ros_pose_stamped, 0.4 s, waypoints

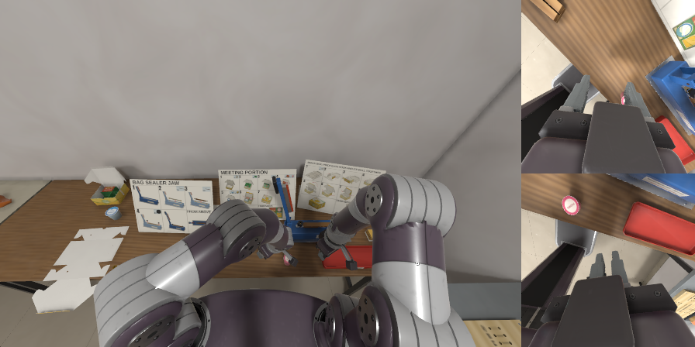R 299 -242 979, 0 1 -100, 50 -87 -1, 16. L 332 -18 935, 23 20 -95, 65 -76 0, 65. Base. Camera 24 -1 1674, 72 2 -69, 2 -100 0
right_pose: {position: {x: 0.2987, y: -0.2416, z: 0.9789}, orientation: {x: -0.967, y: -0.256, z: 0.000, w: 0.004}}
right_gripper: {position: 0.0159}
left_pose: {position: {x: 0.3321, y: -0.0183, z: 0.9351}, orientation: {x: -0.927, y: -0.342, z: -0.145, w: 0.054}}
left_gripper: {position: 0.0645}
base: {forward: 0.0000, left: 0.0000, turn_left: 0.000}

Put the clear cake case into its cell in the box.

right_pose: {position: {x: 0.2987, y: -0.2415, z: 0.9789}, orientation: {x: -0.967, y: -0.256, z: 0.000, w: 0.004}}
left_pose: {position: {x: 0.3321, y: -0.0183, z: 0.9351}, orientation: {x: -0.928, y: -0.339, z: -0.146, w: 0.054}}
base: {forward: -0.0123, left: -0.0583, turn_left: -0.003}
